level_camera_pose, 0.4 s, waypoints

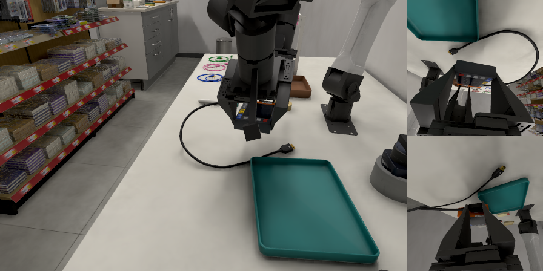R 144 233 590, -22 87 -45, 94 6 -35, 27. L 93 235 472, 18 85 50, -95 1 32, 70. Camera 347, 0 49 87, 100 0 0
R536558397478587455594506465027 L523559368518585550405501532070

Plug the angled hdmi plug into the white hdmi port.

R536559398478586455594506466046 L523559368517585550405500532060
